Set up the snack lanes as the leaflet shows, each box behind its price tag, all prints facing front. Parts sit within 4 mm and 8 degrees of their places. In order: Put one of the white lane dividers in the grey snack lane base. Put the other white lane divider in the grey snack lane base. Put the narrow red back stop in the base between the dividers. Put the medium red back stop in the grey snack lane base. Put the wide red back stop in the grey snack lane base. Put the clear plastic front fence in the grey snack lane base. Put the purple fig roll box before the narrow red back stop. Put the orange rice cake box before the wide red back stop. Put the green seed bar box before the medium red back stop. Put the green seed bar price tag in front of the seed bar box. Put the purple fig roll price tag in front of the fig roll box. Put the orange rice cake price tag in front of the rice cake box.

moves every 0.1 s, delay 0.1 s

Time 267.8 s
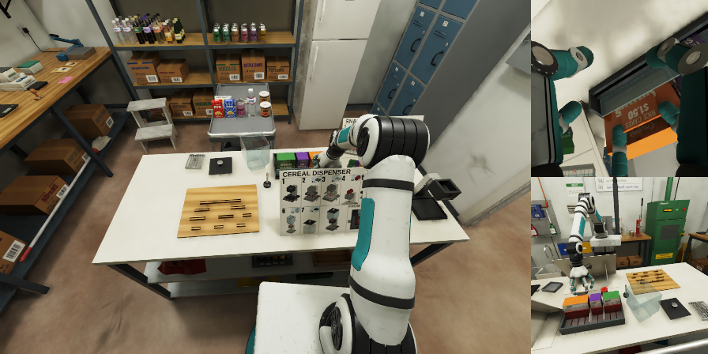C549 R571691426498597525492475596089t500448647i550484647m531543647r469542646l451484647e559566330

R506528496
R503519498m493499499
R501511499
R500504499
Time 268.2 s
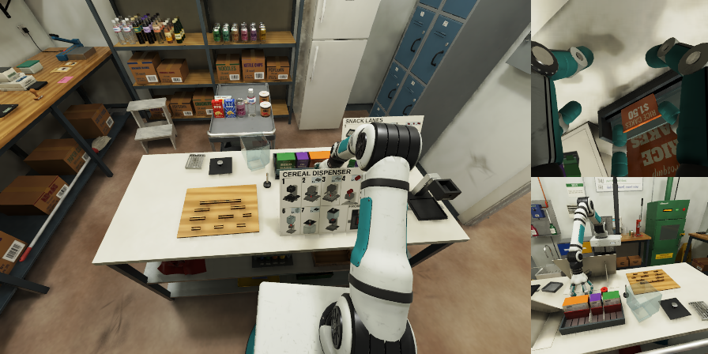C549 R573703424498597525492475596089t500448647i550484647m531543647r469542646l451484647e561573334

Rm493499499
hold
hold
R500499502m492499499r506499500
R500500505
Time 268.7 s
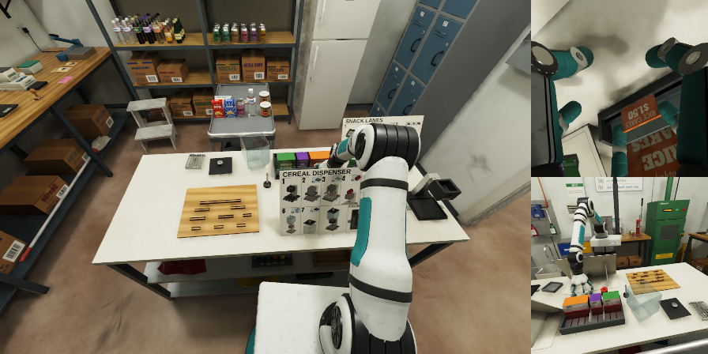C549 R573703425498597525492474596089t500448647i550484647m531542646r469542646l451484647e561573335

R500502505
R500502504r507498500
R500501503m493498500
R500501502
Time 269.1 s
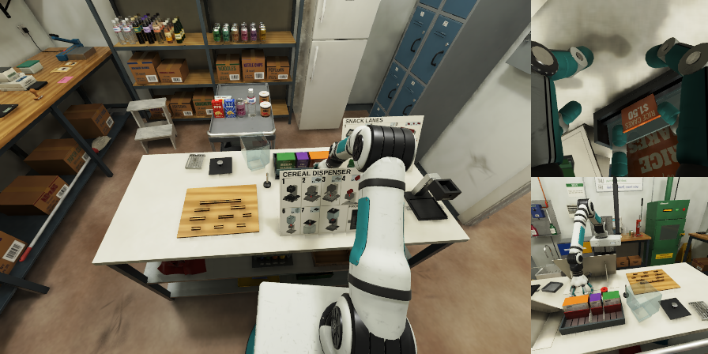C549 R573704427498597525492475596089t500448647i550484647m531542646r469543647l451484647e561575336

R500502502
R500502502r507497499
R501501501
R501501500m493498499r508497499
